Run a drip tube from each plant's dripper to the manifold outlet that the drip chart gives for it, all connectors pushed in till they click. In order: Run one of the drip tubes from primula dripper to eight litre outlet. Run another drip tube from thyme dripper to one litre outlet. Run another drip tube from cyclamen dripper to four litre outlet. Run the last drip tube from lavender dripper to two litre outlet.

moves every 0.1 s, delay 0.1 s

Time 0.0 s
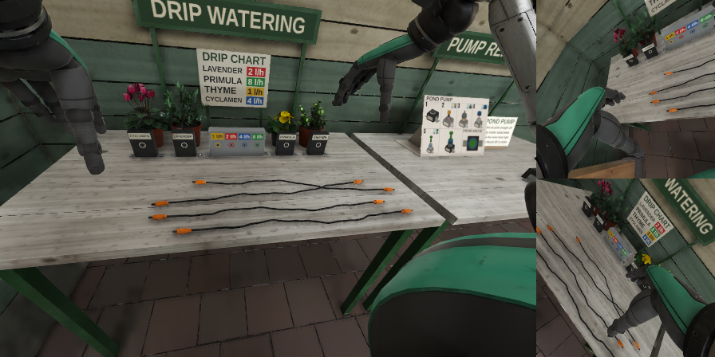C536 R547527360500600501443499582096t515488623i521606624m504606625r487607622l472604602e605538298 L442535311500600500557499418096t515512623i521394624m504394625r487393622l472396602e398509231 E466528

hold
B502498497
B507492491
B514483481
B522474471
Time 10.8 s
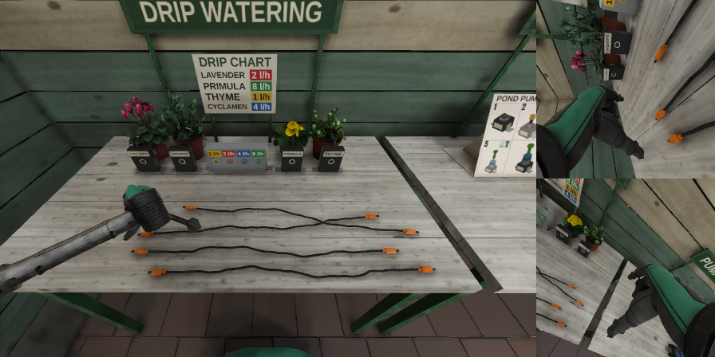C544 R612526323501600501498499600072t515488623i515605624m506544574r490540566l479539560e626532236 L408613330430571493511500401071t515512623i515396624m506456574r490460566l478461560e382571251 E500540

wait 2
Rt500503501i500492502 L500508499499500501500t500497501i500503501
Rt500508502i500486502 L499517499t500492501i500508501
Rt500511501i500484501 L499526499t500489501i500512501
Rt500511501i500488500 L499528500t500488501i500510500
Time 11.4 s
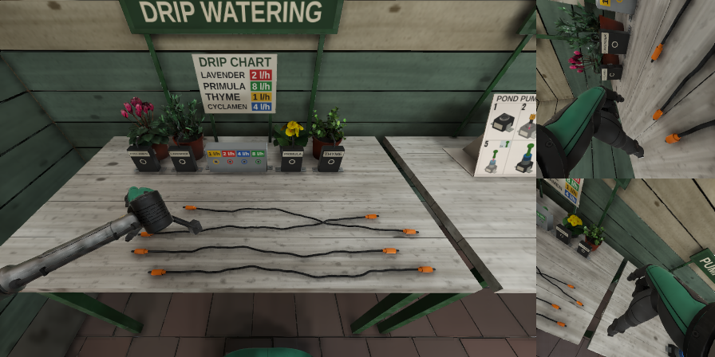C544 R612526324501600501498499600065t515491624i515598625m506544574r490540566l479539560e626532236 L408616330429570492511499401066t515509624i515400626m506456574r490460566l478461560e383572252 E500540

Rt500510500i500490500 L500524500t500488500
Rt500510500i500488500 L500515499t500488500i500506499
Rt500510500i500488500 L500506500500500500500t500489500i500510500
Rt500510500i500489500 L500502500t500489500i500511500
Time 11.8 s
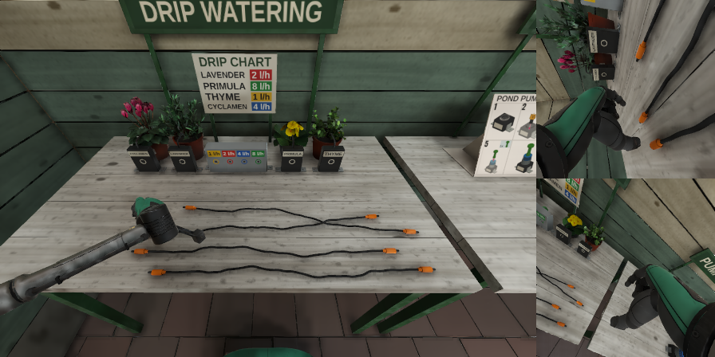C544 R612526323501600501498499600044t515504625i515582626m506544574r490540566l479539560e626532236 L408625329429570492511499401045t515494625i515411626m506456574r490460566l478461560e384575251 E500540

Rt500509500i500488500 L500501500t500490500i500511500
Rt500509500i500494500 Lt500491500i500512500
Rt500509500i500494500 Lt500491500i500513500
Rt500511500 Lt500491500i500506500
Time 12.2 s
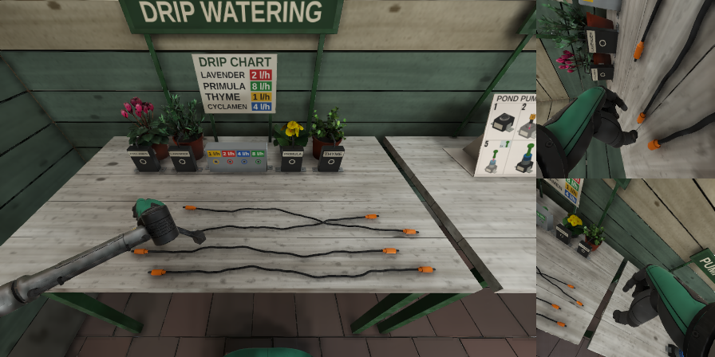C544 R612526324501600501498499600025t515516625i515568626m506544574r490540566l479539560e626532236 L408626329429570492511499401026t515481625i515426626m506456574r490460566l478461560e384576251 E500540

Rt500503499i500494499 Lt500501499i500502499
R500500500t500501500i500499500 Lt501489497i502514496m500500499r500500498l500500498
R501502500499501500500t500504500 Lt500497500i500503500m501500500r500500499l500500499
R504506500499501499500t501516497i502487496m500500498r500500498l500500498 Lt501490498i501508498m500500499
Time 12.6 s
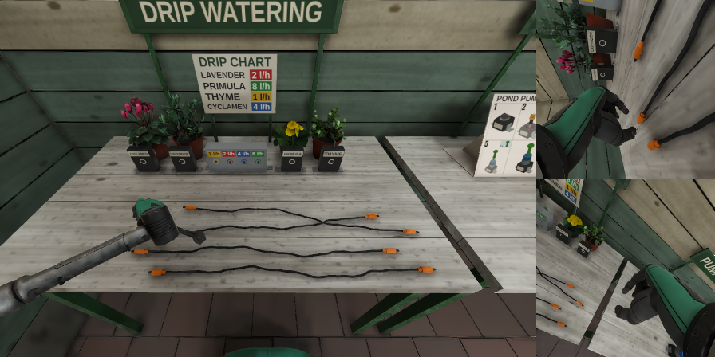C544 R612526324501600501498499600016t515523625i516565625m506544574r490540566l479539560e626532236 L408626329429570492511499401010t516472623i517439624m506456574r490460565l478461559e384576251 E500540

R508511501499501498500t500502500i499500500m501500500r500500499l501500500 Lt502479493i503518493m500500497r500499498l501499498
R511517502498501496500t499500500i499503500m500500501r500499500 Lt499502501i499497501m500500501r500500501l501500501
R514522502497502495500m500500501r500500501l500500501 Li497490503
R515527502497502494500t500499500 Li498487504m500500502
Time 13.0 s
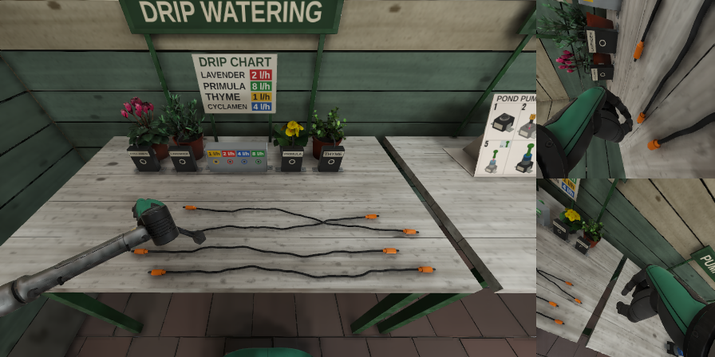C544 R614530324504600499499501600009t515529624i515562625m507544574r490540565l479539559e626534236 L408626329429570492511499401000t517461621i518448622m506456572r490459564l479460558e385576251 E500540

R516532503497501493500e500518499 Li499495501e500500500
R515537504496501493500e499520500
R513541505495501492500e498523503 Li499499500
R511546506494501492500e498521501
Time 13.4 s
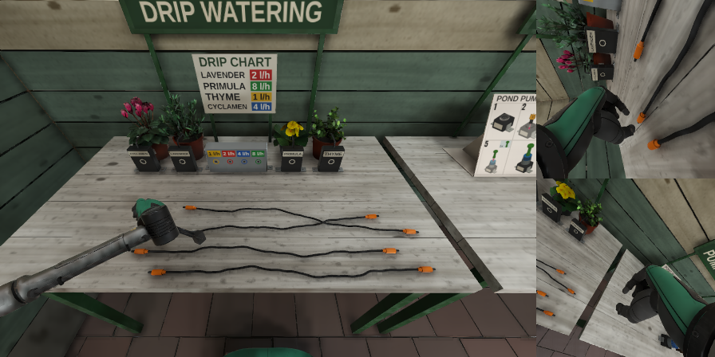C544 R622544325514599493502507600011t515528624i515565625m506544574r490540566l478539560e625542235 L408626329429570492511499401011t515472625i516435625m506456574r490460566l479461560e384575251 E500540

R507548507494501491500e497521503
R503550508493502492500e496522506
R497549510494503492500e495523508
R492551511494503492500e494523510
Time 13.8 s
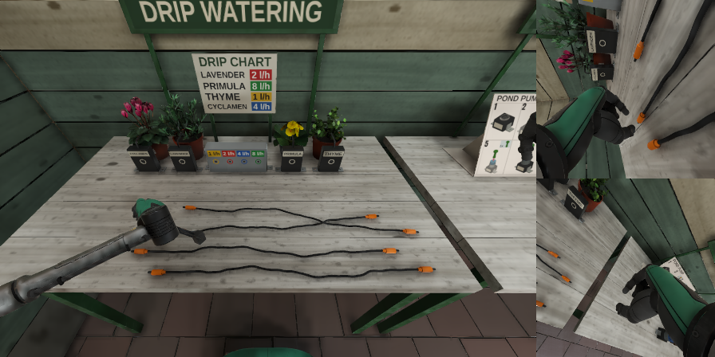C544 R625564328524596484506515599011t515528624i515565625m506544574r490540566l478539560e624551237 L408626330429570492511499401012t515472625i515435626m506456574r490460566l479461560e384576251 E500540

R488550511495503491500e493522512
R484548512496502491500e493520512
R479547512497501491500e492519513
R475544512499500490500e491518514
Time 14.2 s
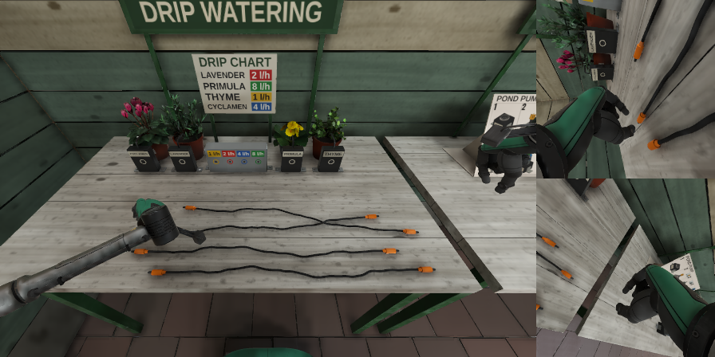C544 R621583332535591476512521597011t515528624i515565625m506544574r490540566l478539560e621558242 L408626329429570492511499401012t515472625i515435626m506456574r490460566l479461560e384576251 E500540

R471540513500499490500e491515515
R468536513501497490500e491513516
R466531513502495490500e491512516
R464528512503494490500e491511516
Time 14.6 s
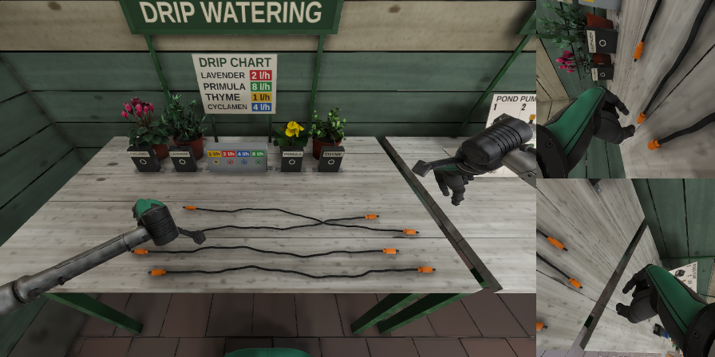C544 R611597337546586476513520597011t515528624i515565625m506544574r490540566l478539560e618563247 L408626330429570492511499401012t515472625i515435626m506456574r490460566l479461560e385576251 E500540

R463524511504493491500e491509516
R464520510505493491500e491507515
R464516509506492492500e491506514
R466513508506492493500e492505514
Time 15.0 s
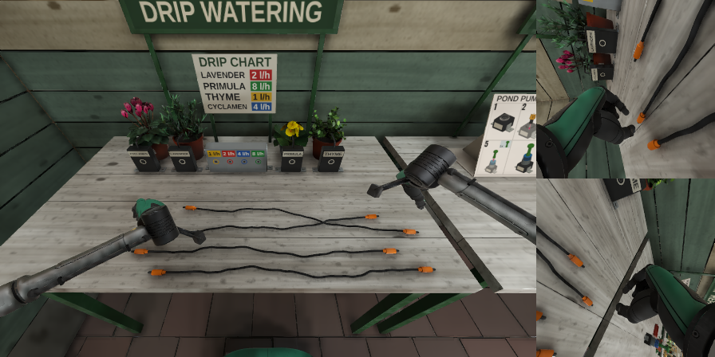C544 R598607341559580485507514599011t515528624i515565625m506544574r490540566l478539560e614567254 L408626329429570492511499401012t515472625i515435626m506456574r490460566l479461560e385576251 E500540

R468511506506492494500e493504513
R472509505505493495500e493503512
R475506504505493495500e494501510
R479505503504494496500e495501508
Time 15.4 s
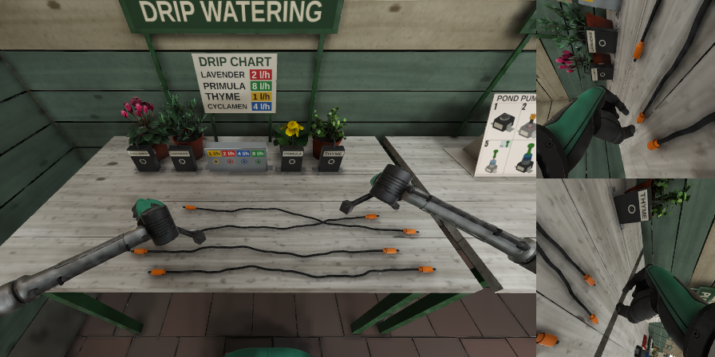C544 R585611345567574498497505600011t515528624i515565625m506544574r490540566l478539560e611569259 L408626329429570492511499401012t515472625i515435626m506456574r490460566l479461560e384575250 E500540

R483504502504495497500e496501506
R488502501503497498500e497501505
R492501501502498499500e499500503
hold
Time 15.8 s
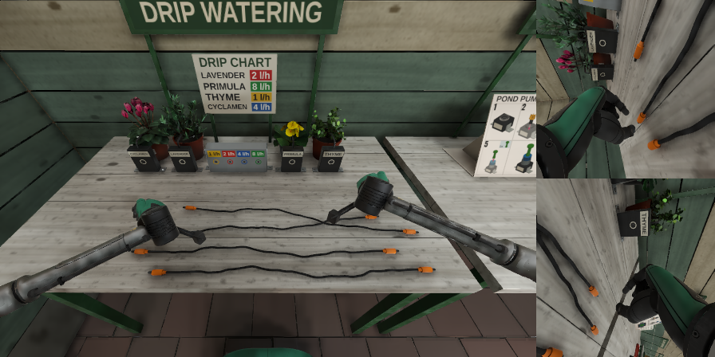C544 R578613346570571507490500600011t515528624i515565625m506544574r490540566l478539560e609569262 L408626329429570492511499401012t515472625i515435626m506456574r490460566l479461560e385576251 E500540

hold
hold
R501507500 L500502499
R501515501500499500500 L499505499
R501527500 L500510499
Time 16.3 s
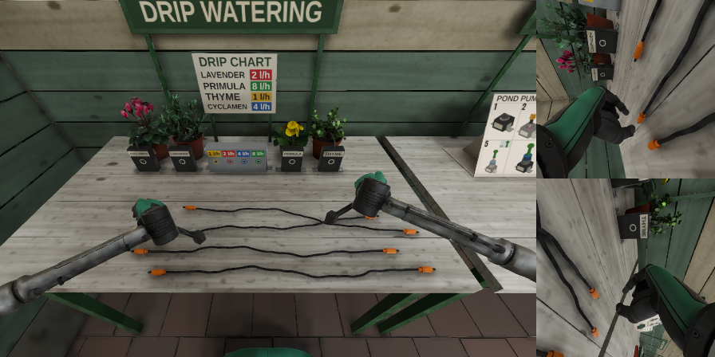C544 R577614346570571507490500599011t515528624i515565625m506544574r490540566l478539560e609570262 L408626329429570492511499401012t515472625i515435626m506456574r490460566l479461560e385576250 E500540

R501533500500499500500 L500513499
R500534499500499500500 L500513499
R500529500 L500511500
R499521499500499500500 L500508500
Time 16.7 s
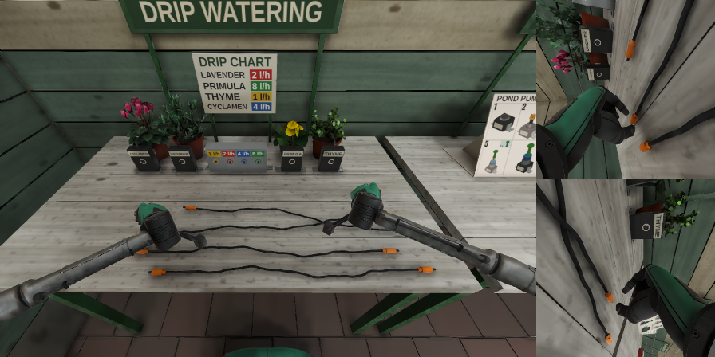C544 R577627346570571508488500599011t515528624i515565625m506544574r490540566l478539560e607574261 L407631329429570492511499401012t515472625i515435626m506456574r490460566l479461560e386577250 E500540

R500513500 L500505500500501500500
hold
R500502500
hold
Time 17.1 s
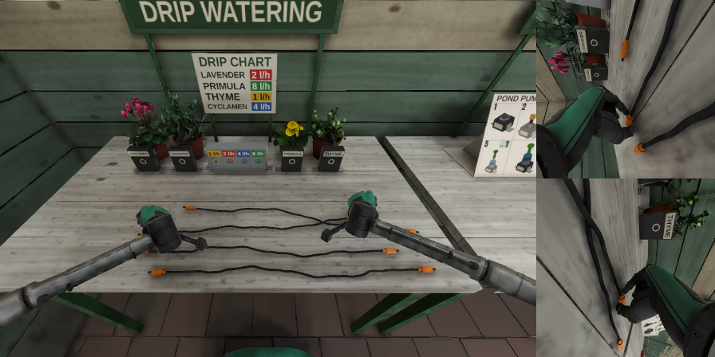C544 R577632347570571509488500599011t515528624i515565625m506544574r490540566l478539560e606575261 L407633329429570492510499401012t515472625i515435626m506456574r490460566l479461560e386578250 E500540

hold
Rt500505500i500496500 Lt500494500i500505500
hold
Lt500494500i500506500
Rt501504500i501495500 Lt500495500i501506500
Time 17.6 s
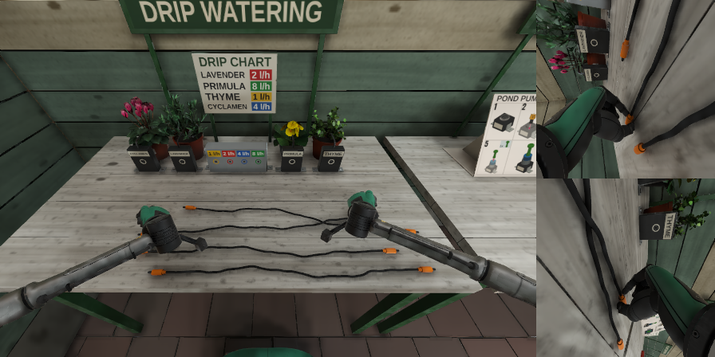C544 R577632347570571509488500599006t515532624i515563625m506544574r490540566l478539560e606575261 L407633329429570492510499401005t515467625i515439626m506456574r490460566l479461560e386578250 E500540

Lt500495500i501506500
Rt500503500i500495500 Lt501497499i501504499
Rt500499500i501494500 Lt501493497i501508497m500500498r500500498l500500498
Rt500502500i501496499 Lt502489496i502511495m500500497r500500497l500500497
